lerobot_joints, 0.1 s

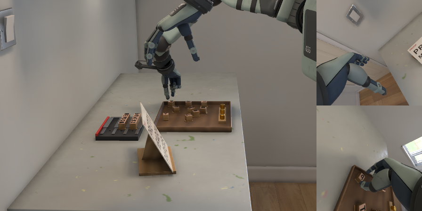R joints 111 25 0 70 55 -31 66, 452 -527 51, 0 1 -100, -53 -85 -1, 17, tips 12 19 104, 13 60 105, 5 37 62, -8 34 55. L joints 157 33 38 109 51 -13 -21, 521 212 329, 0 0 -100, -100 0 0, 81, tips 13 10 103, 18 -89 104, 3 -89 105, -11 -90 102. Torso joints 726. Base. Camera 642 1304 540, -8 -96 -28, -100 9 -4
{"right_j1.pos": 110.7, "right_j2.pos": 24.7, "right_j3.pos": -0.3, "right_j4.pos": 70.4, "right_j5.pos": 54.6, "right_j6.pos": -31.2, "right_j7.pos": 66.3, "right_grip.pos": 21, "right_thumb_x.pos": 12.3, "right_thumb_y.pos": 19.0, "right_thumb_z.pos": 104.2, "right_index_x.pos": 12.8, "right_index_y.pos": 59.7, "right_index_z.pos": 105.2, "right_middle_x.pos": 5.4, "right_middle_y.pos": 36.6, "right_middle_z.pos": 62.0, "right_ring_x.pos": -8.1, "right_ring_y.pos": 34.3, "right_ring_z.pos": 55.3, "left_j1.pos": 156.9, "left_j2.pos": 32.8, "left_j3.pos": 38.5, "left_j4.pos": 108.6, "left_j5.pos": 50.5, "left_j6.pos": -13.4, "left_j7.pos": -20.9, "left_grip.pos": 100, "left_thumb_x.pos": 12.6, "left_thumb_y.pos": 10.3, "left_thumb_z.pos": 103.3, "left_index_x.pos": 17.7, "left_index_y.pos": -89.0, "left_index_z.pos": 104.3, "left_middle_x.pos": 3.4, "left_middle_y.pos": -89.5, "left_middle_z.pos": 105.3, "left_ring_x.pos": -10.6, "left_ring_y.pos": -90.1, "left_ring_z.pos": 102.1, "t1.pos": 725.5, "forward.pos": 0.0, "left.pos": 0.0, "turn_left.pos": 0.0}

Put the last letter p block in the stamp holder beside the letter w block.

{"right_j1.pos": 109.7, "right_j2.pos": 25.1, "right_j3.pos": -0.4, "right_j4.pos": 68.7, "right_j5.pos": 55.0, "right_j6.pos": -32.8, "right_j7.pos": 66.7, "right_grip.pos": 21, "right_thumb_x.pos": 12.2, "right_thumb_y.pos": 18.3, "right_thumb_z.pos": 104.2, "right_index_x.pos": 12.7, "right_index_y.pos": 59.5, "right_index_z.pos": 105.2, "right_middle_x.pos": 5.4, "right_middle_y.pos": 36.6, "right_middle_z.pos": 62.1, "right_ring_x.pos": -8.1, "right_ring_y.pos": 34.3, "right_ring_z.pos": 54.9, "left_j1.pos": 156.9, "left_j2.pos": 32.8, "left_j3.pos": 38.5, "left_j4.pos": 108.6, "left_j5.pos": 50.5, "left_j6.pos": -13.4, "left_j7.pos": -20.9, "left_grip.pos": 100, "left_thumb_x.pos": 12.6, "left_thumb_y.pos": 10.3, "left_thumb_z.pos": 103.3, "left_index_x.pos": 17.8, "left_index_y.pos": -89.0, "left_index_z.pos": 104.3, "left_middle_x.pos": 3.4, "left_middle_y.pos": -89.5, "left_middle_z.pos": 105.3, "left_ring_x.pos": -10.6, "left_ring_y.pos": -90.1, "left_ring_z.pos": 102.1, "t1.pos": 725.5, "forward.pos": 0.0, "left.pos": 0.1, "turn_left.pos": 0.0}
